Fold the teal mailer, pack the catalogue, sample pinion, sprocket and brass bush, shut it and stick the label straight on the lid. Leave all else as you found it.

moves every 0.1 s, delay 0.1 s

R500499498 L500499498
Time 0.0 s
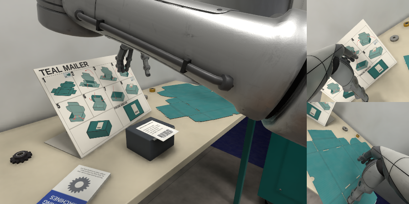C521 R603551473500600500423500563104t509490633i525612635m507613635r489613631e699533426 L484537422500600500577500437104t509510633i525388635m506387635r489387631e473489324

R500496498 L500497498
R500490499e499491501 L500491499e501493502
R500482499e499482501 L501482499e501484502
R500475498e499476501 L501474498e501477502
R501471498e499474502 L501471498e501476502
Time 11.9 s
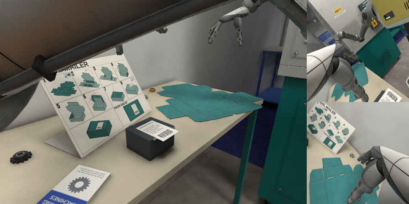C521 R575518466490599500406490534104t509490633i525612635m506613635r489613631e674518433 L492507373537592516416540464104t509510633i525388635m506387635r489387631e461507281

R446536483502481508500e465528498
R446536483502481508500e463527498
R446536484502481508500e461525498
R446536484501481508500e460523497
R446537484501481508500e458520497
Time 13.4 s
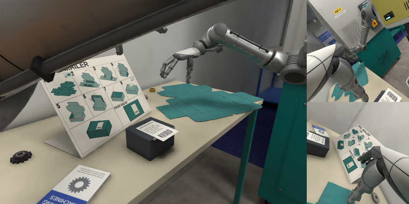C521 R525552452470595492408469474104t509490633i525612635m506613635r489613631e638538432 L492507373537592516416540464104t509510633i525388635m506387635r489387631e461507281

hold
B501500499
R500499498 B505497490
B511493475
B519489459
B526485445
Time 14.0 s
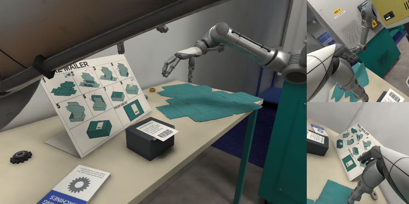C521 R528552455470595494408470477104t509490633i525612635m506613635r489613631e641538433 L493507377538591515415541467104t509510633i525388635m506387635r489387631e460507288

B531481435
B533479428
L503498499500500500500 B533478426
B532479429
B529482437
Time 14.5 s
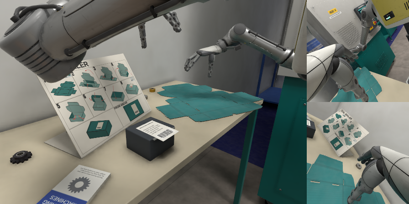C521 R560553487470595500405470499104t509490633i525612635m506613635r489613631e665538438 L508508420540591506410541487104t509510633i525388635m506387635r489387631e455507338

B524486448
R499498497500500500500 B517489462
L498499496 B510494479
hold
hold
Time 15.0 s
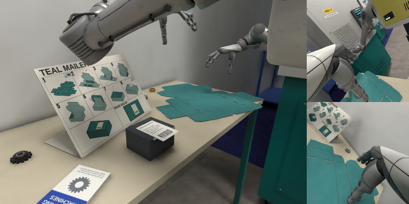C521 R587553504469595505406469514104t509490633i525612635m506613635r489613631e682538438 L525508446540591499409540502104t509510633i525388635m506387635r489387631e459507374

hold
hold
hold
hold
hold
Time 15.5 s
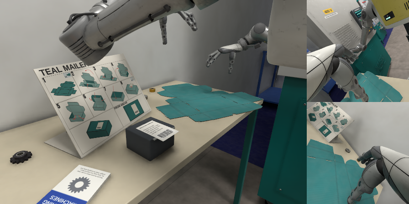C521 R587552504470595505406469514104t509490633i525612635m506613635r489613631e682538438 L525507446541591499409541502104t509510633i525388635m506387635r489387631e459507375

hold
hold
hold
Re495503500
Re482513496
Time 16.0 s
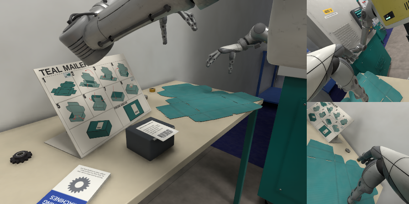C521 R587552504470595505406469514104t509490633i525612635m506613635r489613631e682538439 L525507445541591499409541502104t509510633i525388635m506387635r489387631e459507374

Re469523491
Re461526489
Re457524489
Re454521490
Re452517491
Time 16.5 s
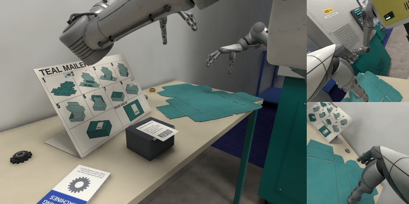C521 R587552504469595505406469514104t509490633i525612635m506613635r489613631e668549433 L525507445541591499409541502104t509510633i525388635m506387635r489387631e459507374

Re457512493
hold
hold
hold
hold
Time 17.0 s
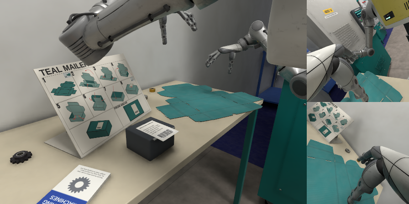C521 R587552504469595505406469514104t509490633i525612635m506613635r489613631e653554430 L525507445541591499409541502104t509510633i525388635m506387635r489387631e459507374

Li499500500m500504500
Li497500500m499525496r499517501
Li494500500m499554477r499546491
Li493500500m500557458r500567460
Lm501537453r501551443
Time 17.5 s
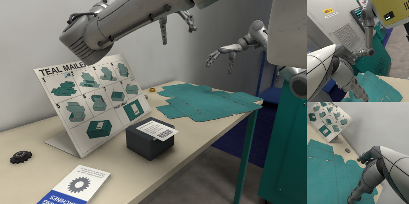C521 R587552504470595505406469514104t509490633i525612635m506613635r489613631e653554430 L525507445541591499409541502093t509510633i522388635m506415630r488406632e459507374

Lm501514471r502523451
Lm501504488
Lm500502494r500500493
Lr500500498
Ri499500500m500496500
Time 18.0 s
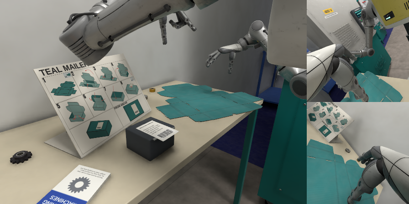C521 R587552504470595505406469514104t509490633i525612635m506613635r489613631e653554430 L525507445541591499409541502073t509510633i517389635m507453584r489457572e459507374

Ri497500500m499475496r499483501
Ri494500500m499446477r499454491
Ri493500499m500442458r500433460
Rm501463453r501449443
Rm501486470r502477451
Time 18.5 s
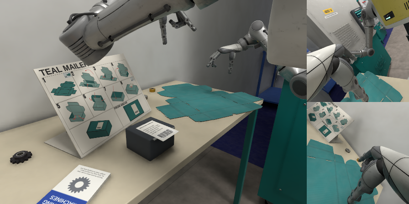C521 R587552504470595505406469514080t509490633i519612635m505561614r488566621e653554430 L525507445541591499409541502073t509510633i517389635m506453581r489457572e459507374

hold
Rm500499494r501500493
Rr500500498
hold
Rt500501500i499497501 Lt500498501i499501500
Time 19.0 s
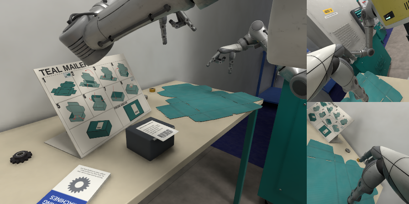C521 R587552504470595505406469514074t509490633i517612634m506548581r490543572e653554430 L525507445541591499409541502073t509510633i517389635m506453581r489457572e459507374

R501501501t500502501 L501506503500497500500
R503504505i499497501e496499503 L501516510500492501500t500499500
R504506509501499500500t500504501i500496501 L501524515501489501500t501496501i500501500
R503506509t500507502i500492502m500500499r500500499 L500526517501488501500
R503506509502499501500t500501500i500497500m500499500r500500499 L500526517501488501500t500497500i500500499
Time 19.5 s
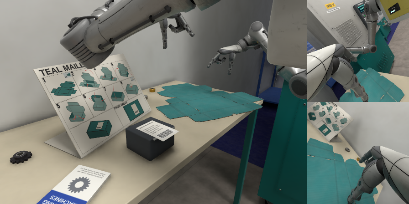C521 R588554506470595505406469514070t509492634i516609635m506547580r489543572e653554431 L525513449540592503408540494068t509508633i516394636m506453581r489457572e459510373

R504506509t500502500i500498500r500501500 L500525516501487501500
R504507509501499501500t500501499i500498499r500500501 L501525516501487502500t500498499
R504506509501499500500t500503500 L501526516501487502500t501496500i500496498
R504506509501499500500i500496500 L501526517502488501500t501495500i500491498
R504506509t500503500i500497500 L500526517502488501500t501495500
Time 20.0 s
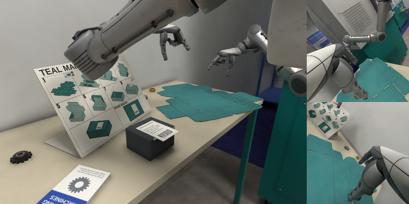C521 R589558511468595506406468511061t510497634i516602635m506547580r489543572e654552433 L525527459536593511411538475061t510503634i516399637m506453581r489457572e462517370

R504506509501499501500t501506500i500495500 L500526517501487501500t501495500
R504506509502499501500t500503500i501495500r500500499 L501525517501487501500t501495500
R504506509t500515500i501482500m500500497r500500497 L501526516502487502500t501495500
R503506508t500498499i500499500m500501500r500500499 L501526517502487502500t501495499
R503507508501499500500t500500499i499499497r500500501 L501526517501487501500t501495498
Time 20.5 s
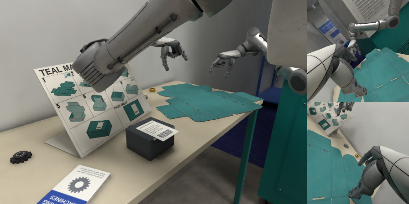C521 R591562516467594507406467509050t511504635i517593636m506547580r489543571e654551435 L525540469531593520418537457057t511495634i516391635m506453581r489457572e466524369

R503507509t500499499i499503496 L501525517501487501500t501495498i500499500
R504507510502499500500t501504499i500497495r500500501 L500526517501487502500t500488500i500512503m500500498r500500498
R505508509t501506498i500497496 L501526517502488502500t500499499i499500500m500499500r500500499
R505509509t501506495i500496495 L501526516502488502500t501498495i500502499r500500501
R505509509501499501500i500497496 L501526516501487501500i500500498m500500501r500500501
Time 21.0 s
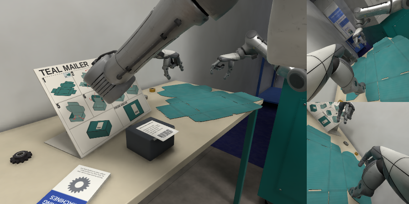C521 R593566522467594508406466507043t512509633i516589630m506548580r489543572e654549438 L525554478524593526428536441043t513484632i516398637m506453580r489457570e473532369

R505511510t501504495i500496495 L500529517501487501500t501499495i501507499
R506514510502499500500t501504495i500497496 L499532518501487501500t501497495i500509500
R509520511t501504495i500496497 L496537517501488502500t501497496i500510497
R512526511501499500500t501503496 L493542514501491502500t501497496i500511493
R515532510t501503497 L490544510502494501500i500511490
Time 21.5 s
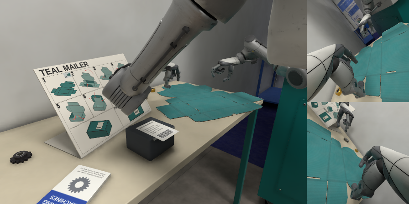C521 R596574528466594509406466505033t514516625i516583623m506548580r489543572e655546441 L524570488517594531441535427038t514483624i516405635m506453581r489457571e483541370

R517536508 L487545506t500498499i500510491
R513528504t500503501i500498500 L488533502i500504495
R506513501t500506501i501492498m500499498r500500498 L493515500i500503498
Rt500501500i500500501m500499500r500500499
Rt500502499i500498500 L500499498t500499501i500501500
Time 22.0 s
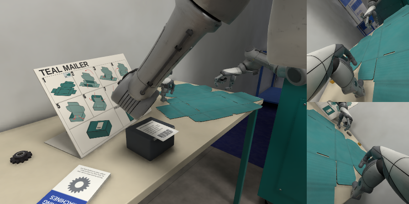C521 R603588532466593509406465504027t515520623i517579623m506547580r489543571e655544443 L519588492514593533445536424029t515481622i516418624m506453581r489457571e487544370

Rt500498499i499505501m500500501r500500501 Lt500495501i501507499m500500498r500500499
Lt500500499i500500499m500500499r500499500
Lt500499499i500502499r500500499
Lt500502499i500496500m500500501r500500501
L501498499i500498501
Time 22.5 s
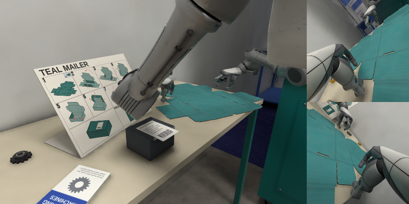C521 R603588532466594509406465505027t515521622i517581623m506547580r489543571e655544443 L519588492514593533445535424026t515479622i517421623m506453579r489456571e488544370

R500498498
L500499499
hold
hold
R500501499 L500501499
R501503499 L501504499
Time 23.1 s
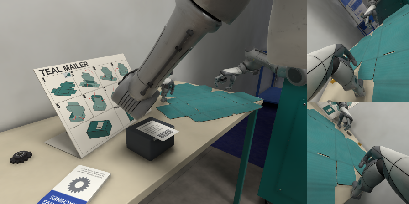C521 R603588532466594510406465505027t515520622i516581623m506547580r489543571e655544443 L520588492514593533445536424028t515480622i517419624m506453580r489457572e488544370

R501505499 L501505499
R501505499 L501505499
R500504499 L500504499
R500503499 L500504499
R500503498 L500504499
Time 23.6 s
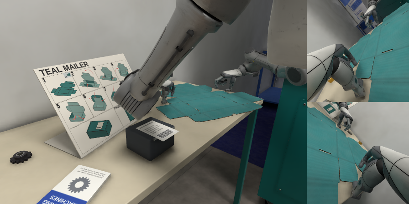C521 R603591532466594509406465505027t515520622i516581623m506547580r489543571e655544443 L520591492514593533445536424028t515480622i517419624m506453580r489457572e489544370

R500503498500501500500 L500504499
R500499499500500500500 L500499499t500500501
R499498499500500500500
hold
hold
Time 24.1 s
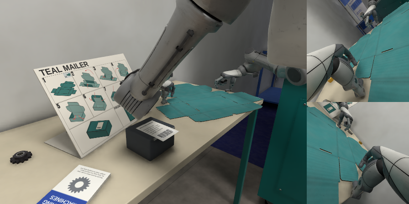C521 R603591532466594510406466505027t515521622i516581623m506547580r489543571e655544444 L520591492514593533445535424027t515479622i517419624m506453580r489457572e489544371

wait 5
Lt500501501
hold
hold
Lt500502500
hold
hold
L500499498500500500500
hold
hold
L500499499
hold
hold
R501498498 L500498498500501500500
R501499498500501500500
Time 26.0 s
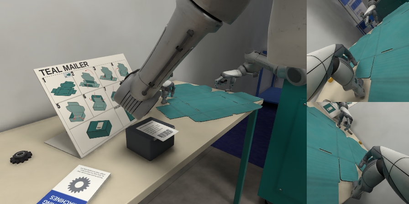C521 R603591532466594510406465505027t515521622i516581623m506547580r489543571e655544443 L520591492514593533445535424028t515480622i517419624m506453580r489457572e489544371

R500501498 L500501498
R497502497 L503502499t500499500
R494501496 L506502501
R491501495 L508502503
R490501495 L509501503
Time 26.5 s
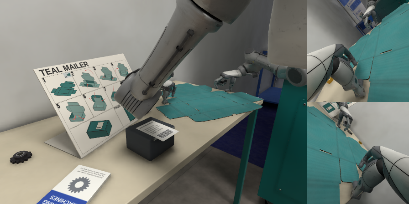C521 R602591531466594510406466506028t515520622i516581623m506547580r489543571e655545443 L522591492514593533444535425028t515480622i517419624m506453580r489457572e489544371

R492502495 L508501502
R494502496500500501500t501505500 Lt501496500
R496502496t501507501 Lt501493500
R497501497t501509501 L504501499t502492500
R497501497t502510500 Lt502490500
R497501497t502511500 L504500499t502489500
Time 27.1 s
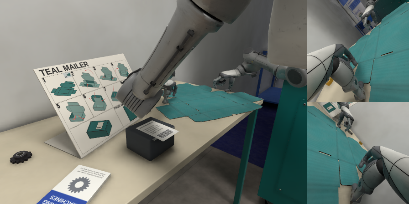C521 R601591531467594511406466505033t514514623i516581623m506547580r489543571e654546442 L523591493513594532444534425033t514485622i517419624m506453580r489457572e490544373

R496498497499501497500t502512499 L504497500497499501500
R495493497499501490500t502513499 L505493501491498505500t502488499
R493488498498501484500t502514499 L506488503486498509500t502487499
R491485497498502481500t503515498 L508485504485498511500t503486498
R488485496498502480500 L510485505484498511500
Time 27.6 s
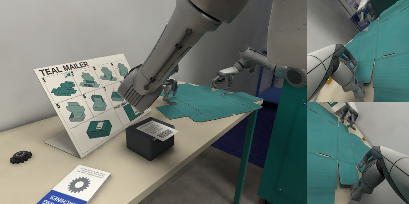C521 R601588530483598509402482507031t514517623i516581623m506547580r489543571e654545443 L523588493504598519442518420032t514484623i517419624m506453580r489457572e491542377

R486487494498502480500t503514497 L512487506484498511500t503486497
R484488494498502481500t503515497 L515488506484498511500t503485497
R483491493498502481500 L516489506484498511500
R482492492498502481500t503515497 L518491507483498511500t503484497
R482495492498502480500t503516497 L519494507483498511500
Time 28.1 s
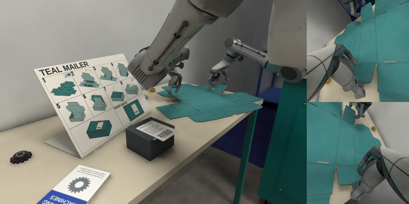C521 R597582529518598506402517510030t514518623i516581623m506547580r489543571e649541448 L527582495484598490445483418031t514483623i517419624m506453580r489457572e496530394

R485496493499501485500 L516495505487498509500t503483497
R492496495499501492500 L510495502t503483497
R500496498500500502500 L501496498502500499500t503483497
R508496502501500512500t502513498 L492496495510501493500
R513498505502499518500 L486498492515501489500
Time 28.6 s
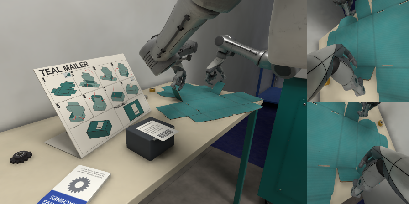C521 R594578527532595505406531510022t516526621i516581623m506547580r489543571e642538451 L530578496476595478447468421023t516475621i517419624m506453580r489457572e504522405

R516500505502499520500t500498501 L484501491517501488500t500501501
R516502503502498521500t498489502e515509489 L484503490518501488500t498511503
R516505502502498521500t498488502 L485505490517501488500t498513503
R514508503502499520500 L486508491517501488500
R513511504502499520500t499496500 L486512492517501488500
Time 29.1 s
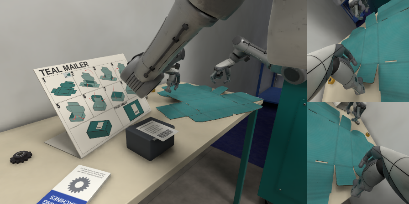C521 R600580530497600508400496508025t515523622i516581623m506547580r489543571e652543446 L524580493496600507443503418025t515477622i517419624m506453580r489457572e491534387

R512516503502499520500 L488518492517501488500t500502500
R511523502502499520500t500499500 L489525492517502488500
R508522501501499515500 L492523494513501491500
R504512500501499508500 L495513497507500495500
R500501499501500502500
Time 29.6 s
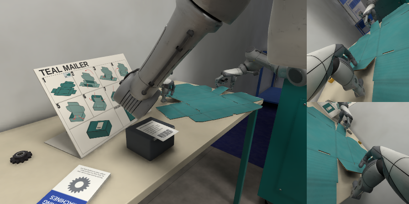C521 R604590532466594510406465506027t515521622i516581623m506547580r489543571e656545443 L520590491514594532444534424027t515479622i517419624m506453580r489457572e488544371

hold
hold
hold
R500499499
R498499498 L502499499
R488497494 L511496502
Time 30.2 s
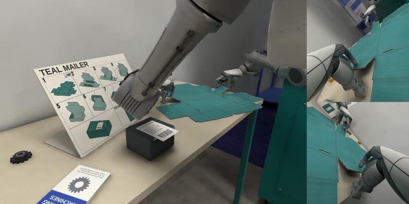C521 R604590532466593511407465506027t515521622i516581623m506547580r489543571e656545443 L519590492515593533444535425027t515480622i517419624m506453580r489457572e488544370

R478494489500499500500 L521493506
R476487488 L524486507
R479481489t500501500i500499500 L521480507i500501500
R480478490t500503500i500497500m500500499 L519478506t500499500
R480478489t500507499i501493498m500500497r500500498 L521479507t500499500i500502500
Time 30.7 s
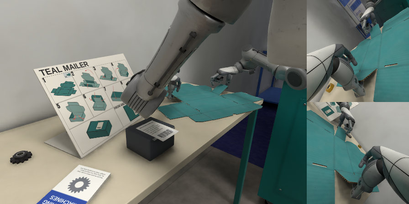C521 R595584528466593510406465505027t515520622i517581623m506547580r489543571e653548440 L529584495515593533444535425028t515480622i517419624m506453580r489457572e493545374

R478482488t501515497i502486496m500500496r500500497 L522483507t500498499i500502499r500500499
R476487488t501517496i502485495r500500497 L524487508t500491498i501509497m500500498r500500497
R474494487t501519495i503484494m500500497r500500497 L526494508t502481496i503517494m500500496
R475500487t500509498i501494498m500500497r500500497 L526501508t501479495i503519493r500500497e516498513
R477510487t498491504i498509505m500500502r500500503 L524510507t501478493i503518492m500500497r500500497e515499511
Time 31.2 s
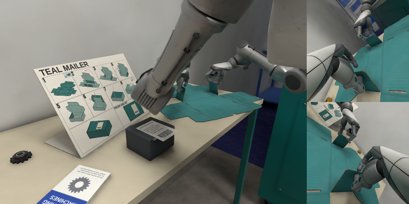C521 R583578522466593510406465505000t518538618i520563618m507547575r489543567e649550437 L541578500515593532444535425010t517469620i519432620m506453577r489456569e499545379

R480517489t497487504i497512506m500500506 L520517506t499506503i498492505m500500502r500500503e516501509
R485525492t497486504 L513525504t497514505e516503506
R491526495t498491502i499503501m500500503r500500502 L508526502t496517506m500501503e513502504
R496517497i500499500 L503518500t498511503m500500503r500500501e507501502
Rt499498501 Lt499506502e503500502
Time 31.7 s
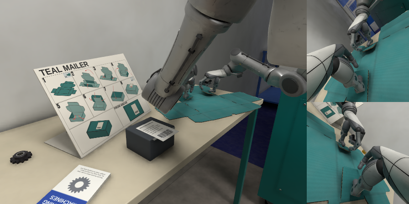C521 R575589518466593510406465505020t515525623i517574624m507547580r489543571e644553433 L549589503515593532444535425015t516472622i518428623m507454579r489457572e507546383

R500500498t500500501 Lm500499501
Rm500501500
R500498499t500499500i500502500 L498498498t499506500i500498500
R501484500 L496484498
R504470502e500496506 L491470497
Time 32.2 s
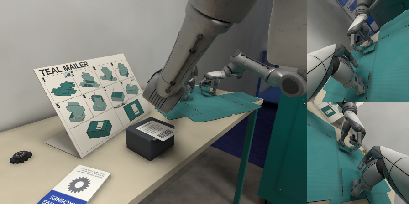C521 R575589518466593510406465505020t515524623i517574624m507547580r489543572e644553433 L549589502515593532444535424020t515476623i518426623m507453580r489457571e507546383

R512468505t500497499i500503499 L484467494t499505500i499496500
R518476508t500499499i500502499 L478476490t500502500
R524487511t500498499i499505500 L473487486t500501499i499494500
R526494509500501500500t500500499i499502501 L474495481t500499499
R528498495499507500500t500498500i499503500 L486499467
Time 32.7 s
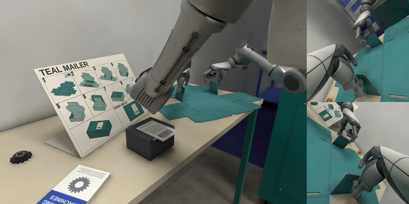C521 R584578522466593510406465505025t515522622i517579623m507547580r489543572e648551436 L539577498514593533445535425028t515480622i517420624m507453580r489457571e498544380

R528499479499512501500t500499500 L501500452
R528499467500516502500 L509502445500502500500
R526499462500517502500e508526445 L509505447500504500500
R526502462499516501500e505522445 L507508451499506500500
R527506463499513501500e506517449 L506511453499507500500
